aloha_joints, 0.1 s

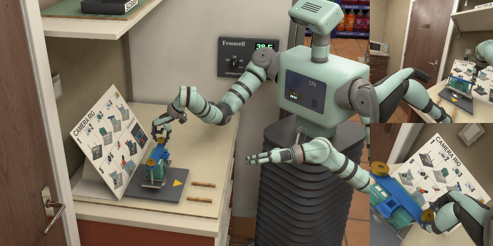R joints 56 9 0 83 36 -145 105, 601 -235 165, 0 -1 -100, 66 -75 0, 13, tips 11 22 105, 14 58 105, 6 36 61. L joints 12 31 -16 135 45 -56 85, 434 88 183, 26 -86 -45, -95 -16 -25, 81, tips 13 10 103, 18 -89 104, 3 -89 105. Torso joints 280. Base. Camera 1340 871 952, -54 -70 -48, -79 61 -1
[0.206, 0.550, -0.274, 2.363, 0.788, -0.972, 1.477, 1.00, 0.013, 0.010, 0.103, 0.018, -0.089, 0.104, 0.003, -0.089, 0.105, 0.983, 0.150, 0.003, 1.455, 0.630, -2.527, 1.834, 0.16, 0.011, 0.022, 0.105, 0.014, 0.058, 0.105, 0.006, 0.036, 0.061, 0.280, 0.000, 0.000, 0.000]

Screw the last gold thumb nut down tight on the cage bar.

[0.206, 0.550, -0.274, 2.364, 0.788, -0.971, 1.477, 1.00, 0.013, 0.010, 0.103, 0.018, -0.089, 0.104, 0.003, -0.089, 0.105, 0.985, 0.149, 0.004, 1.454, 0.630, -2.528, 1.835, 0.18, 0.014, 0.018, 0.105, 0.012, 0.061, 0.105, 0.006, 0.036, 0.061, 0.280, 0.000, 0.000, 0.000]
